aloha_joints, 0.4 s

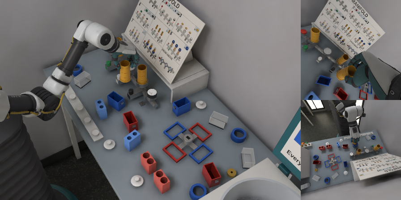R joints 37 -12 94 -19 -94 8, 577 -182 255, -1 -1 -100, 98 -20 -1, 34, tips 15 21 124, 21 69 125, 4 71 126, -12 64 122, -28 66 110. Torso joints 424. Base. Camera -158 -914 1186, 52 42 -74, 63 -77 0
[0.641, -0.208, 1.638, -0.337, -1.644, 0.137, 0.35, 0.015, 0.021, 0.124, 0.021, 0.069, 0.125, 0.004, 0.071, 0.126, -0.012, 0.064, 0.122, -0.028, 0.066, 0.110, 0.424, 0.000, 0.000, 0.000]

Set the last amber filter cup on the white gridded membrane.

[0.867, -0.234, 1.228, -0.221, -1.452, 0.058, 0.20, 0.015, 0.032, 0.122, 0.021, 0.063, 0.124, 0.004, 0.068, 0.125, -0.012, 0.064, 0.122, -0.028, 0.066, 0.110, 0.424, 0.000, 0.000, 0.000]
